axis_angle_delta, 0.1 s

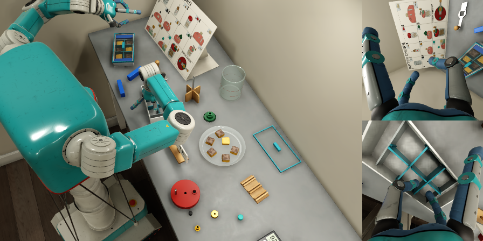R 414 4 39, 4 1 -100, -41 -91 -3, 23, tips 0 -18 123, 96 0 109, 0 18 123, -94 0 110. L 488 261 324, 80 -12 -59, -55 -54 -64, 31, tips 0 25 122, 94 0 110, 0 -19 121, -94 0 110. Base. Camera -82 -775 1272, 36 43 -83, 77 -63 1

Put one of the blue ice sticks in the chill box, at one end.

right position: 0.2 -0.6 3.8; rotation: 0.10 -0.99 0.00 1.4; gripper: 2.3; thumb: 0.0 0.0 0.0; index: 0.0 0.0 0.0; middle: 0.0 0.0 0.0; ring: -0.3 0.0 -0.3
left position: -0.7 -0.4 -2.8; rotation: 0.64 0.61 -0.47 8.6; gripper: 3.7; thumb: 0.0 0.1 0.1; index: 0.2 0.0 -0.2; middle: 0.0 -0.6 0.2; ring: -0.2 0.0 -0.2
base: 0.0 0.0 0.0
